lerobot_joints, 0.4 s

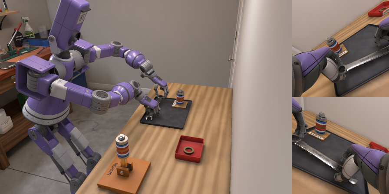R joints 95 -2 -95 81 -148 73 -81, 513 181 19, 2 21 -98, 100 -4 1, 29, tips 15 16 125, 15 78 125, 6 44 75, -10 40 66. L joints 94 77 -87 104 61 -41 39, 519 357 52, 1 -5 -100, -100 3 -1, 25, tips 15 -27 124, 25 -67 125, 5 -65 125, -10 -42 57. Torso joints 442. Base. Camera 886 -1026 775, -29 84 -45, 95 30 -4
{"right_j1.pos": 95.1, "right_j2.pos": -2.3, "right_j3.pos": -95.0, "right_j4.pos": 80.7, "right_j5.pos": -147.7, "right_j6.pos": 73.2, "right_j7.pos": -80.6, "right_grip.pos": 31, "right_thumb_x.pos": 15.1, "right_thumb_y.pos": 16.3, "right_thumb_z.pos": 124.6, "right_index_x.pos": 15.3, "right_index_y.pos": 77.7, "right_index_z.pos": 125.1, "right_middle_x.pos": 6.4, "right_middle_y.pos": 43.5, "right_middle_z.pos": 74.6, "right_ring_x.pos": -10.1, "right_ring_y.pos": 40.4, "right_ring_z.pos": 66.3, "left_j1.pos": 94.3, "left_j2.pos": 76.7, "left_j3.pos": -86.7, "left_j4.pos": 103.7, "left_j5.pos": 60.6, "left_j6.pos": -41.5, "left_j7.pos": 38.7, "left_grip.pos": 26, "left_thumb_x.pos": 15.4, "left_thumb_y.pos": -26.7, "left_thumb_z.pos": 124.1, "left_index_x.pos": 24.7, "left_index_y.pos": -67.3, "left_index_z.pos": 125.4, "left_middle_x.pos": 5.1, "left_middle_y.pos": -65.5, "left_middle_z.pos": 124.7, "left_ring_x.pos": -10.3, "left_ring_y.pos": -42.1, "left_ring_z.pos": 56.6, "t1.pos": 442.5, "forward.pos": 0.0, "left.pos": 0.0, "turn_left.pos": 0.0}

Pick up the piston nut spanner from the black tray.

{"right_j1.pos": 95.0, "right_j2.pos": -2.3, "right_j3.pos": -95.1, "right_j4.pos": 80.7, "right_j5.pos": -147.8, "right_j6.pos": 73.1, "right_j7.pos": -80.5, "right_grip.pos": 23, "right_thumb_x.pos": 15.1, "right_thumb_y.pos": 21.3, "right_thumb_z.pos": 124.5, "right_index_x.pos": 15.3, "right_index_y.pos": 73.7, "right_index_z.pos": 125.1, "right_middle_x.pos": 6.4, "right_middle_y.pos": 43.6, "right_middle_z.pos": 74.7, "right_ring_x.pos": -9.8, "right_ring_y.pos": 40.3, "right_ring_z.pos": 66.7, "left_j1.pos": 94.3, "left_j2.pos": 76.8, "left_j3.pos": -86.7, "left_j4.pos": 103.6, "left_j5.pos": 60.9, "left_j6.pos": -41.3, "left_j7.pos": 38.4, "left_grip.pos": 10, "left_thumb_x.pos": 17.4, "left_thumb_y.pos": -53.8, "left_thumb_z.pos": 114.2, "left_index_x.pos": 22.1, "left_index_y.pos": -51.4, "left_index_z.pos": 120.5, "left_middle_x.pos": 5.2, "left_middle_y.pos": -52.9, "left_middle_z.pos": 119.9, "left_ring_x.pos": -10.3, "left_ring_y.pos": -42.2, "left_ring_z.pos": 56.1, "t1.pos": 442.4, "forward.pos": 0.0, "left.pos": -0.1, "turn_left.pos": 0.0}
